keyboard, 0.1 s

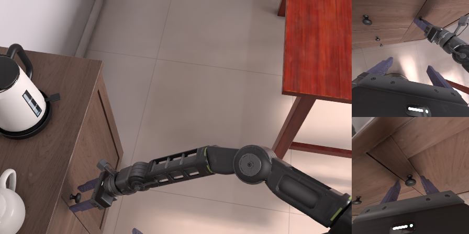R -309 1224 404, -80 60 -5, 16 29 94, 66. L -140 1098 215, -14 90 41, 56 -27 78, 110. Camera 1883, 0 87 50, 100 0 0

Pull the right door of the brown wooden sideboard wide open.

R> x40
